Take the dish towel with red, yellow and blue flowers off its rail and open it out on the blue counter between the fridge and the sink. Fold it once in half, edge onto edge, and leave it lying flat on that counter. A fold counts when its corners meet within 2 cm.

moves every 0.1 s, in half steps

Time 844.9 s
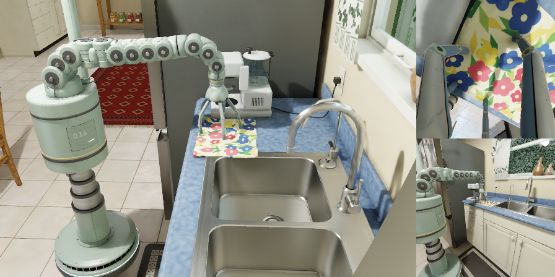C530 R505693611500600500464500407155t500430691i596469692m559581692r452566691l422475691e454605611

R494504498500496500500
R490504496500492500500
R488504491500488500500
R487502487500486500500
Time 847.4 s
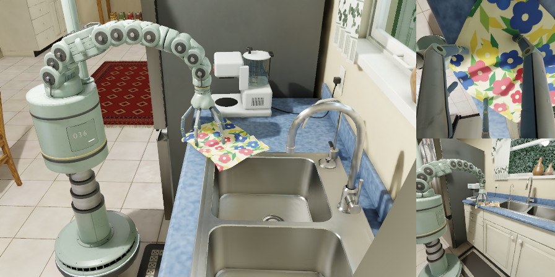C530 R490693593500600500531500405156t500430690i597469691m559581692r452566691l422475691e446589599

R497502484500472500500
R499502486500472500500
R501502488502470502500
R502502490502470502500
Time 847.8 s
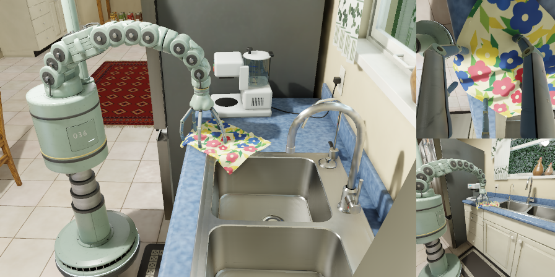C530 R490693590500600500550500414156t500430690i597469691m559581692r452566691l422475691e445589597

R506504492500472500500
R508504498500472500500
R512502501500472502500
R514502501500472502500t500501500
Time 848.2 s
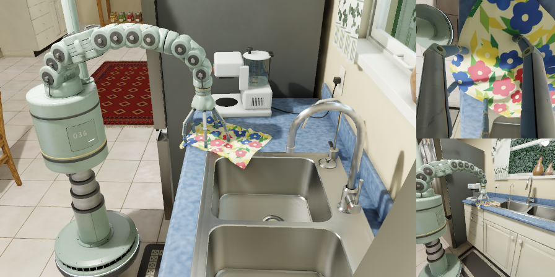C530 R492693589500600500566500425156t500430690i597469691m559581692r452566691l422475691e446590596

R516502505502474500500
R516504507502474500500
R516504509500476500500
R518502509500476502500
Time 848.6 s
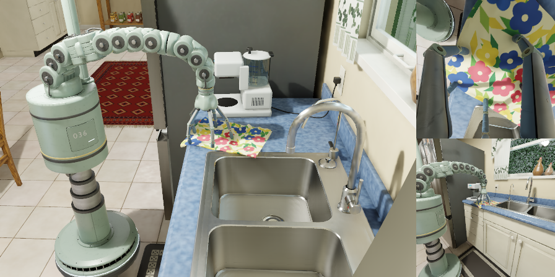C530 R495693590500600500578500438156t500431690i596469692m559581692r452566691l422475691e447593595

R518502507500476502500
R516504503500476500500
R518504503500478500500
R518504501500480502500
